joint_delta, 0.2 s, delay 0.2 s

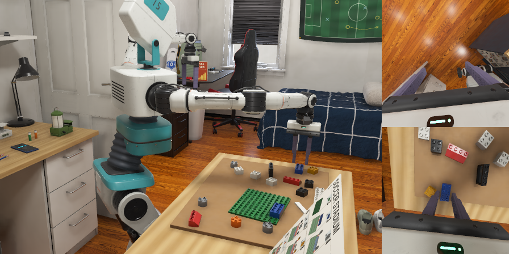R joints 95 44 -103 56 -82 84 -30, 584 -399 62, 0 0 -100, -66 75 0, 39. L joints -34 132 38 79 124 -92 15, 477 402 267, 0 0 -100, 0 -100 0, 128. Torso joints 310. Base. Camera -487 -1431 610, 45 85 -28, 88 -47 1

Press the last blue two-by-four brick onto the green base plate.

R476497499496496476500497 B500500500
